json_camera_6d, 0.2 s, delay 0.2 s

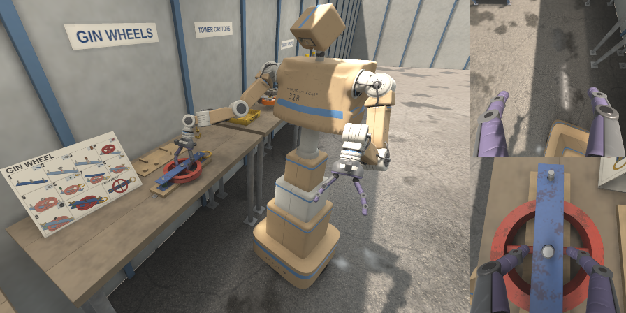R -275 46 1167, -20 97 14, -85 -24 46, 61, tips 0 -39 146, 0 38 147. L 343 157 722, -21 98 1, -89 -20 41, 126, tips 0 75 146, 0 -74 147. Base. Camera 678, -4 -86 -51
{"right": {"position": [-0.275, 0.046, 1.167], "rotation": [-0.484, 0.032, -0.875, -0.853, -0.241, 0.463], "gripper": 0.061, "thumb": [0.000, -0.039, 0.146], "index": [0.000, 0.038, 0.147]}, "left": {"position": [0.343, 0.157, 0.722], "rotation": [-0.402, -0.074, -0.913, -0.891, -0.197, 0.408], "gripper": 0.126, "thumb": [0.000, 0.075, 0.146], "index": [0.000, -0.074, 0.147]}, "base": [0.000, 0.000, 0.000]}

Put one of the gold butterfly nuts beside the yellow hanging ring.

{"right": {"position": [-0.276, -0.003, 1.164], "rotation": [-0.508, 0.012, -0.861, -0.834, -0.256, 0.488], "gripper": 0.061, "thumb": [0.000, -0.039, 0.146], "index": [0.000, 0.038, 0.147]}, "left": {"position": [0.343, 0.157, 0.722], "rotation": [-0.402, -0.074, -0.913, -0.891, -0.196, 0.409], "gripper": 0.126, "thumb": [0.000, 0.075, 0.146], "index": [0.000, -0.074, 0.147]}, "base": [0.000, 0.000, 0.000]}
